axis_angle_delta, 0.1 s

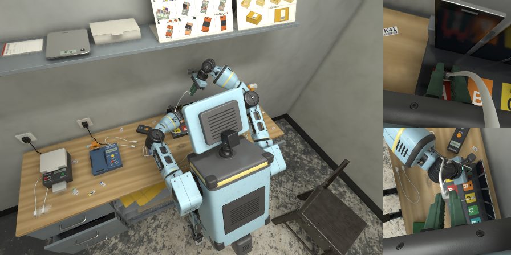R 604 -35 1208, 4 45 -89, 100 -3 3, 10. L 717 58 865, 60 0 -80, -1 -100 -1, 13. Base. Camera -227 400 2036, 54 -30 -78, -41 -91 6

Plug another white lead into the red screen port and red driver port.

right position: 0.1 0.0 0.0; gripper: 0.0
left position: 0.0 -0.2 -0.7; rotation: -0.66 0.64 -0.40 0.4; gripper: 0.0
base: 0.0 0.0 0.0
